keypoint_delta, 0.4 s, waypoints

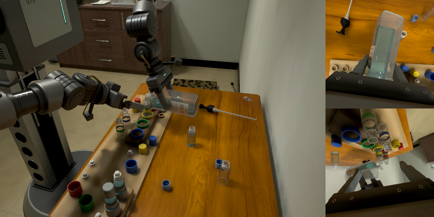R -128 449 735, 55 57 61, -75 0 67, 110. L 18 473 760, 36 92 -16, -40 0 -92, 59. Base. Camera 590, -1 55 84, 100 2 0

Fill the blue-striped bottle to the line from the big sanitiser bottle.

R500500500 L506502498490505509485505498 B500500500
